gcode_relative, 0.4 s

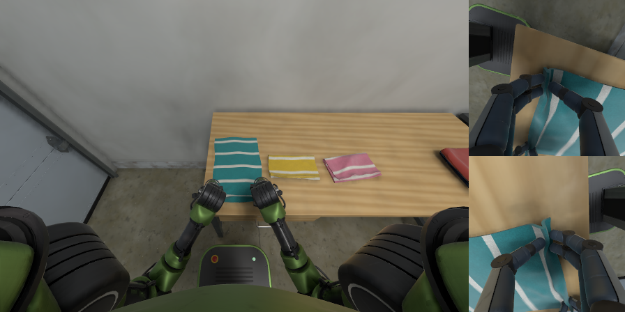R 369 -110 817, 0 0 -100, -99 15 0, 5, tips 0 -11 142, 12 13 145, -12 11 144. L 360 87 816, 0 0 -100, 98 20 0, 6, tips 0 11 142, 12 -12 145, -12 -12 145. Base. Head 0 54. Camera 103 0 1534, 58 0 -81, 0 -100 0

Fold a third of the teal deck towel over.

T1 G91 G1 X2.6 Y-1.0 Z0.6 A0.0 B0.0 C0.0 S7.8
T1 M100 (thumb) 0.0 -3.3 2.1
T1 M100 (index) 0.0 0.1 1.5
T1 M100 (middle) 0.0 2.6 2.1
T2 G91 G1 X3.0 Y0.4 Z0.2 A0.0 B0.0 C0.0 S9.5
T2 M100 (thumb) 0.0 3.8 1.6
T2 M100 (index) 0.0 -1.0 0.5
T2 M100 (middle) 0.0 -1.5 1.1
